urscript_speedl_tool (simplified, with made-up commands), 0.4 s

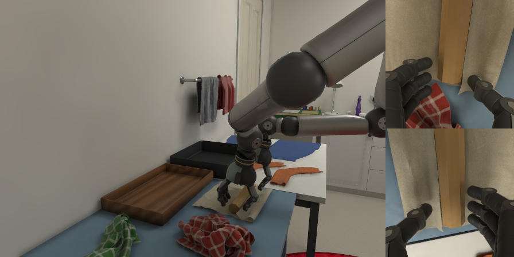R 228 406 982, -24 97 -4, -88 -20 43, 50, tips 0 -34 145, 23 33 147, 0 33 147, -23 33 147. L 140 406 821, -12 97 21, 88 20 -43, 51, tips 0 35 145, 23 -33 147, 0 -34 147, -23 -33 146. Camera 448, 0 19 98, 100 0 0

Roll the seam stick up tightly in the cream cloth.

right: speedl(in_tool([-0.003, -0.002, 0.033, 0.00, 0.00, 0.00]), a=5)
right: rq_move(154)
right: set_thumb([0.000, 0.000, 0.000])
right: set_index([0.000, 0.000, 0.000])
right: set_middle([0.000, 0.000, 0.000])
right: set_ring([0.000, 0.000, 0.000])
left: speedl(in_tool([-0.003, 0.003, 0.032, 0.00, 0.01, 0.00]), a=5)
left: rq_move(152)
left: set_thumb([0.000, 0.000, 0.000])
left: set_index([0.000, 0.000, 0.000])
left: set_middle([0.000, 0.000, 0.000])
left: set_ring([0.000, 0.000, 0.000])
